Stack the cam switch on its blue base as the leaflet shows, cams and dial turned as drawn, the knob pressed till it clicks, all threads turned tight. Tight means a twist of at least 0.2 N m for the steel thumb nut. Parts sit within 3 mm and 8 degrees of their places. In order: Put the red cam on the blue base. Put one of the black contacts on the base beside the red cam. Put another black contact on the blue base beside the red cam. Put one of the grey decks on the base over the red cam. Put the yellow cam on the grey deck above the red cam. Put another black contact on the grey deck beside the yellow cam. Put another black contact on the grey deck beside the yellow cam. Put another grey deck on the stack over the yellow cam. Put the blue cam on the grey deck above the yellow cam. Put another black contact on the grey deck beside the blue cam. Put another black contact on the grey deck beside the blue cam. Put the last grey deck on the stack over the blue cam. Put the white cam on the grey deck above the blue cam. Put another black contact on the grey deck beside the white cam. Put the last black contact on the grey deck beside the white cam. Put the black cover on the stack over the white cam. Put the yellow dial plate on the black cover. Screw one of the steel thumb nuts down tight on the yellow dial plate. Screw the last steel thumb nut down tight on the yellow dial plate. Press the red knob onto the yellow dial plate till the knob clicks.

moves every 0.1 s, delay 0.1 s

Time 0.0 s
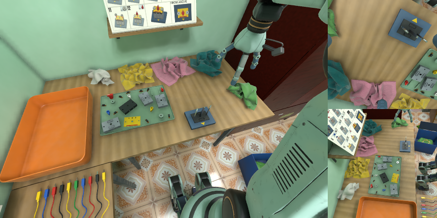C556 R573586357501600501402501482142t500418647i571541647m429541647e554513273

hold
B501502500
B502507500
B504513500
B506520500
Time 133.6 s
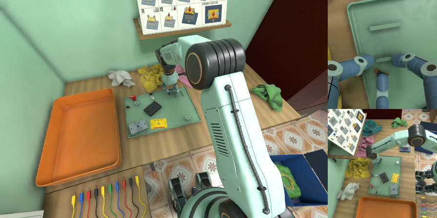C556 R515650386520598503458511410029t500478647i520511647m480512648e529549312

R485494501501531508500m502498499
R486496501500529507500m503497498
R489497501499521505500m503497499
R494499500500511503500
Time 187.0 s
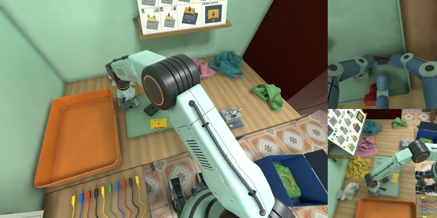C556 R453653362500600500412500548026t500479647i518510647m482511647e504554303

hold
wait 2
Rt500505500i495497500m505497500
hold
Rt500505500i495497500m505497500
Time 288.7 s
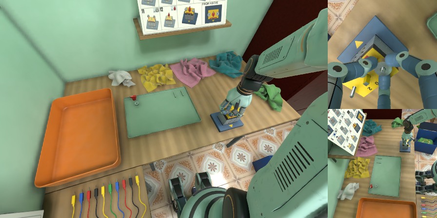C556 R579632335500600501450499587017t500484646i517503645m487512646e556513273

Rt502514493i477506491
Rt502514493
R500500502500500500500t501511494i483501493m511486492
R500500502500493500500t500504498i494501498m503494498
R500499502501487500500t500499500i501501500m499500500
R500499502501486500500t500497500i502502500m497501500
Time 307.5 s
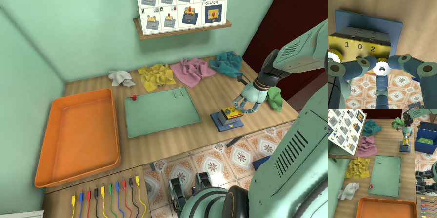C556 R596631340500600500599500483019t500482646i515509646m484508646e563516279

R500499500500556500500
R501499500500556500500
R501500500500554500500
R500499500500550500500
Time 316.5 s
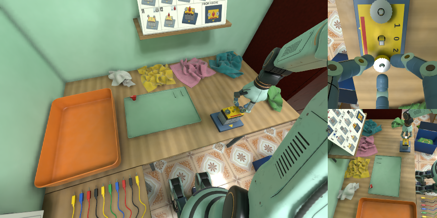C556 R596629340501600501516499599027t500478647i519511647m482511647e562516278

R500500500500444500500
R500500500500446500500
R500500500500445500500
R500500500500445500500
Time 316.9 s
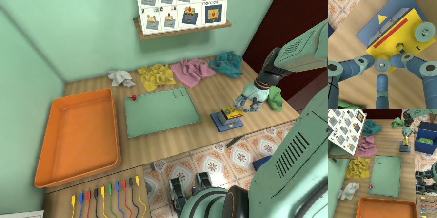C556 R596629340500600501437500577027t500478647i519511647m482511647e562516278

R500500500500446500500
R500500500500445500500
R500500500501446500500
R500500500501446500500
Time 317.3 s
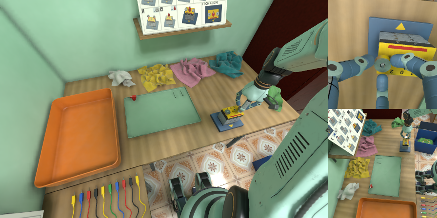C556 R596629340500600500400500504027t500478647i519511647m482511647e562516278

R500502500500445500500
R500505500500449500500t500505500i496498500m504498500
R500504500500470500500
R500501500500492500500i496498500m504498500
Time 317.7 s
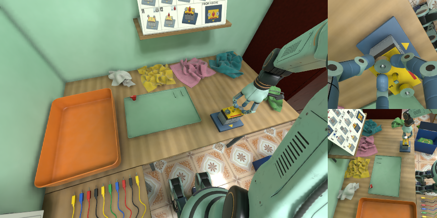C556 R596630340500600501428500431025t500480647i518510647m482510647e562516279

R500500500500502500500t500502499i496498498m504498498
R500500500500508500500t500505497i493496496m507496496
R500500500500527500500
R500500500500545500500
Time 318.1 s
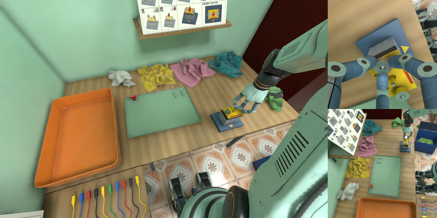C556 R596630340500600500430500429020t500482646i516509647m485509646e562516279

R500500500500554500500i492497497
R500500500500555500500m506495497
R500500500500554500500
R500500500499555500500i492497496
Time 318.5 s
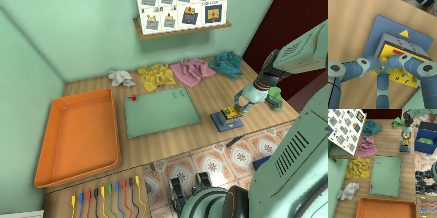C556 R596631340500600501400500496020t500482646i516508646m485509646e562516279

R500500500499556500500
R500500500500554500500
R500499500500554500500
R501500500500555500500
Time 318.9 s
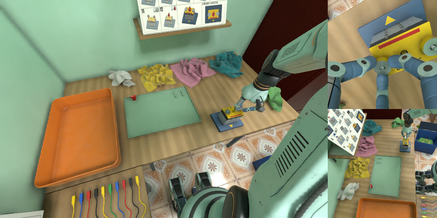C556 R596631340500600501431500572019t500482646i516508646m485509646e562516279

R501500501500555500500
R500499500500555500500
R500500500500556500500
R500500500500556500500
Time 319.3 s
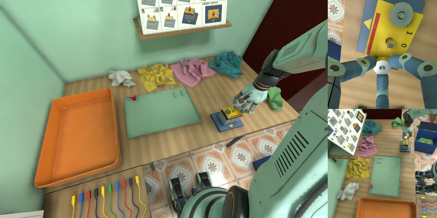C556 R596631340501600501506499600020t500482646i517508646m485509646e562516279

R500499500500555500500
R500499500500554501500
R500500500500555501500i492499497
R501500500500554500500
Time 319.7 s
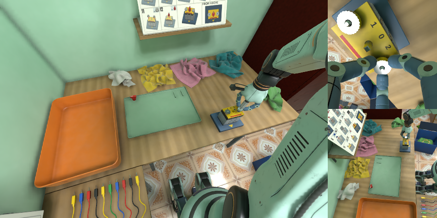C556 R596631340500600501579499561020t500482646i516508646m485509646e562516279

R500499500500555500500
R500499500500555500500
R501499500500556500500
R500499500500555500500
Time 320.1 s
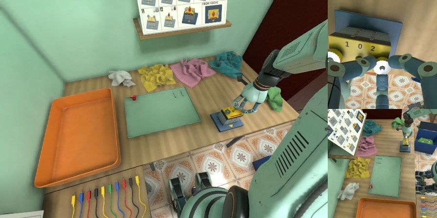C556 R596631340500600501599500483020t500482646i516509646m485509646e562516279

R500499500500555500500
R500499500500556500500
R500499500500556500500
R500499500500552500500
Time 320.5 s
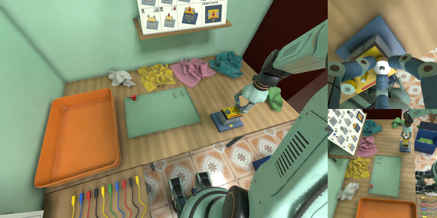C556 R596631340500600501554501416020t500482646i516509646m484509646e562516279

R500499500500531500500
hold
Ri495498498m505496497
R500499500500500500500t500503499i496498499m504497498
